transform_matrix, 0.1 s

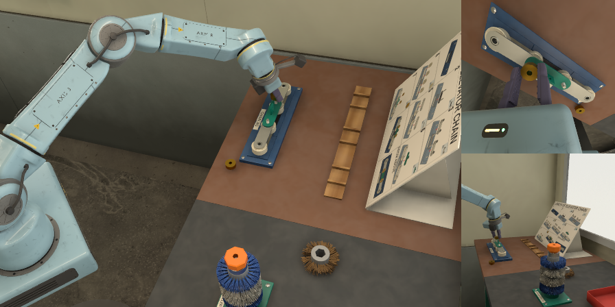R 777 59 83, 32 -3 -95, -8 -100 0, 27. Base. Camera 245 -832 1056, 26 61 -75, 87 -49 -10
matrix: 0.943 -0.080 0.324 0.777 -0.075 -0.997 -0.028 0.059 0.326 0.002 -0.946 0.083; gripper: 0.027
base: 0.000 0.000 0.000

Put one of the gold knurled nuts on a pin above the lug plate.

matrix: 0.943 -0.081 0.324 0.777 -0.076 -0.997 -0.028 0.059 0.325 0.002 -0.946 0.078; gripper: 0.000
